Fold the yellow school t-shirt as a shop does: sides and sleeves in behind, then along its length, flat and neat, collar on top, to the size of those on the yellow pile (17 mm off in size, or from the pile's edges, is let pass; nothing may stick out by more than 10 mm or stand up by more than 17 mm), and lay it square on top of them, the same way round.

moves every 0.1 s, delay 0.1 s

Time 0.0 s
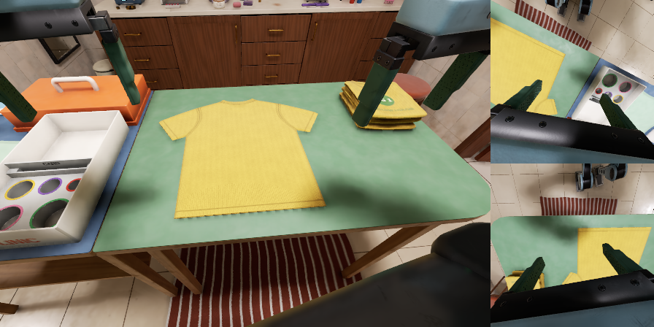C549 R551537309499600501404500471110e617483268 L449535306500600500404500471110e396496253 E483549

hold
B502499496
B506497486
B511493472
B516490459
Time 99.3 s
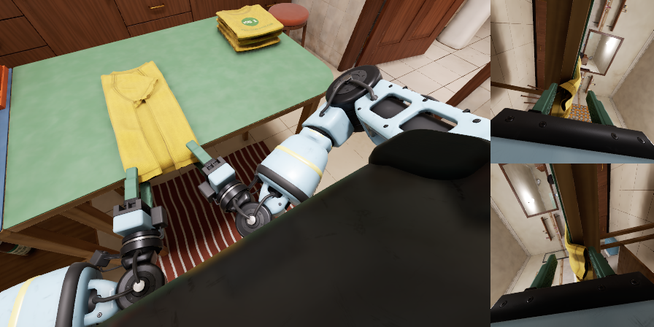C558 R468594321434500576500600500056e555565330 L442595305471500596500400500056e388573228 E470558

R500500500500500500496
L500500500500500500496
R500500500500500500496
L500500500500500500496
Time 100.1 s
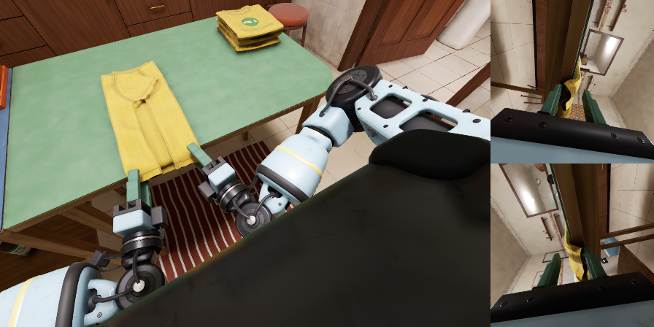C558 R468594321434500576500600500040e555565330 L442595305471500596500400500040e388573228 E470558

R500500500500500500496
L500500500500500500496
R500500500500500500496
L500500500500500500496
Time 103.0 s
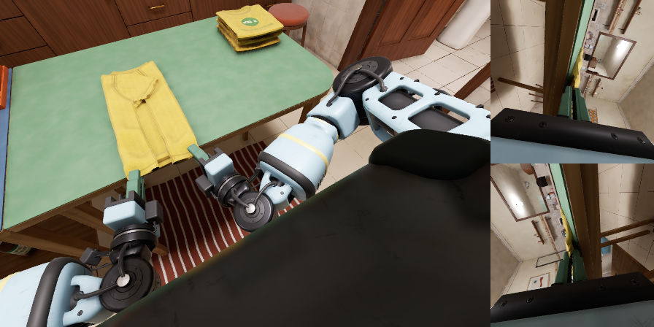C558 R468590321435515575507599487004e557560332 L442591305471515595493401513004e385568228 E470558

R498491502490500495500 L498491502490500495500
R498491504490500494500 L498491503490500494500
R498491505489500493500e503481504 L498491504489500493500
R497491505489500493500e503480504 L497490505488500493500
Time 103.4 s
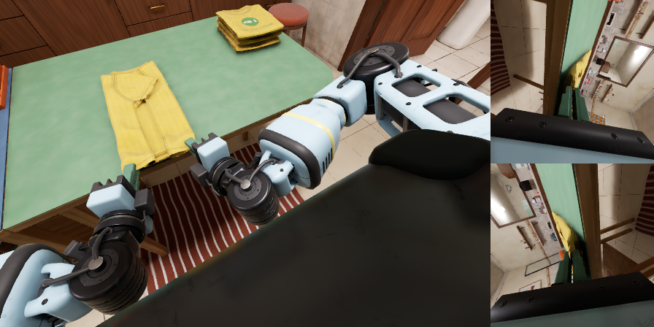C558 R467586323437532571516594471004e559553333 L441587306474532591484405528004e383563229 E470558

R497490505488500493500e503481503 L497490506488500493500
R497490506487500493500e504481503 L497490506487500493500
R496490507487500493500e504480503 L496490507487500493500
R496489508487500493500 L496489507487500493500
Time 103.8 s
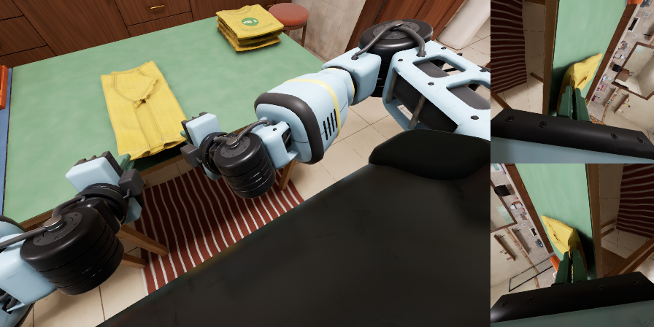C558 R466582325442551563525585454004e561545335 L439583309478551583475415546004e381554231 E470558

R496488508487500492500 L496489507487500492500
R496488507486500492500 L496488507486500492500
R496488508486500492500 L495488507486500492500
R496488508487500493500 L496488508486500492500
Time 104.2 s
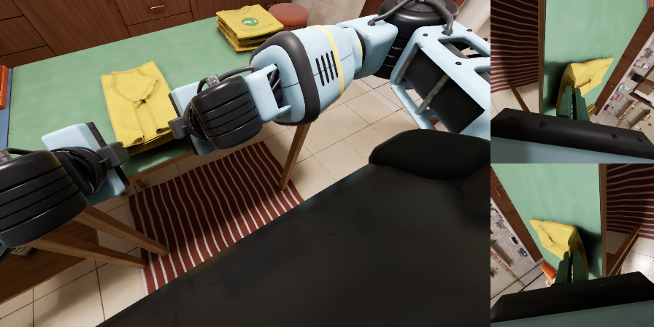C558 R464577329449569550535570438004e562537335 L437578312485569570466429562004e381547232 E470558

R496489508487500493500 L496488508487500493500e502482507
R495489509487501492500 L496488508487500493500e502482507
R495488509487500492500 L495488509487500492500
R495488508487500493500 L495488509487500493500
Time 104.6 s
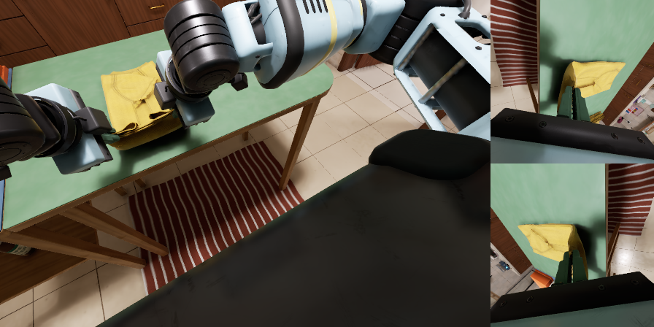C558 R462571333457583535541552426004e559531335 L435572316493583555459448575004e382540236 E470558

R495489509488500494500 L495489508488500493500
R495489509489500494500 L495489508489500493500
R495490508489500494500 L495490508489500494500
R496491508489500494500e487491498 L496490508489500494500
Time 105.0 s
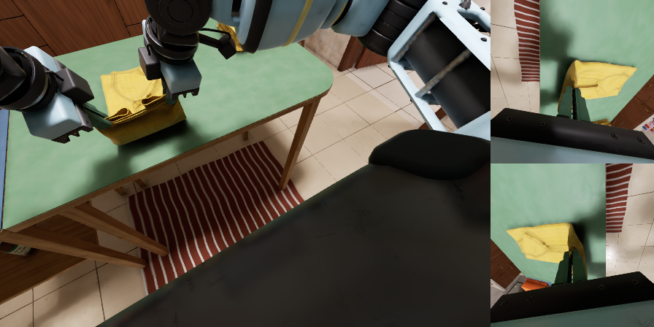C558 R460566336466592519546534418004e555529335 L433567320502592539455466582004e385536240 E470558

R496491508490500494500 L497491508490500494500
R496491507491500495500 L496492507491500495500
R496493507492501495500 L495493507492500496500
R496493507493501496500 L496492507493500496500
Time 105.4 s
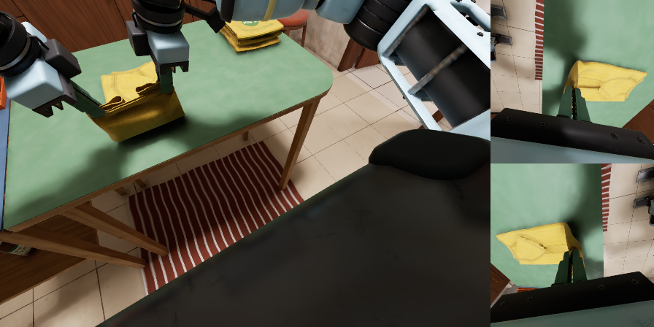C558 R458563340473596505547518414004e548526334 L431564323510596525453482586004e389533245 E470558

R497494506494500496500 L497493506494500496500
R497495505495500497500 L497495504494500497500
R498497503497500498500
L499499501
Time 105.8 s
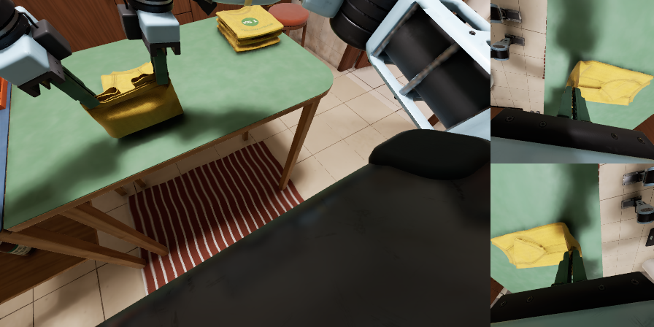C558 R457561342478597498548509413004e544525333 L430562325514597517452491587004e393532248 E470558

hold
hold
hold
hold
B505500500
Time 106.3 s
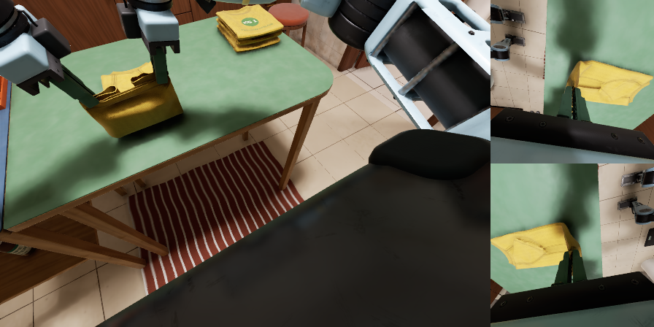C558 R457561342478598498548509413004e544525333 L430562325514597518452491587004e393532248 E470558

B516499500
B530499499
R499502504499500500500 B543499499
B552499499
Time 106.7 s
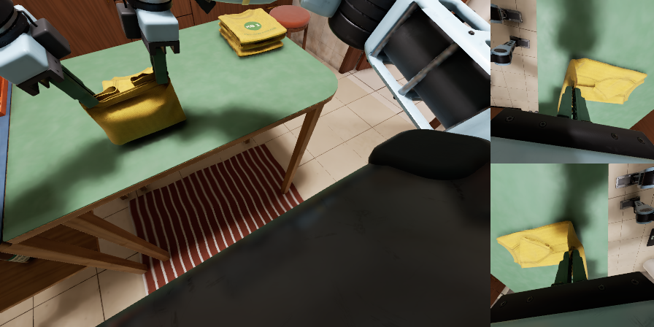C558 R457561342478597498548509413004e543525333 L430561325514597518452491587004e392532249 E470558

B557499498
B559499498
B558499499
B552498499
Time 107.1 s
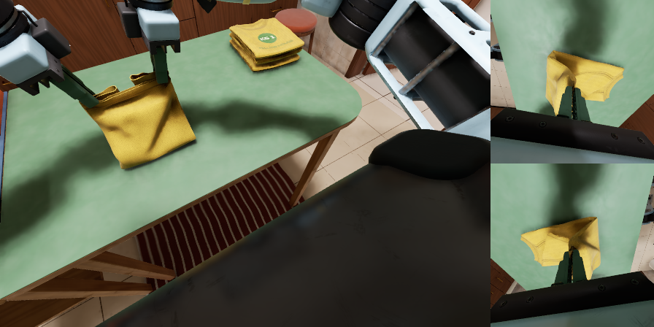C558 R457561342478597497548509413004e544525333 L430562325514597518452491587004e393532248 E470558

R500500499 B543498499
L502499498 B531499499
B518500499
hold
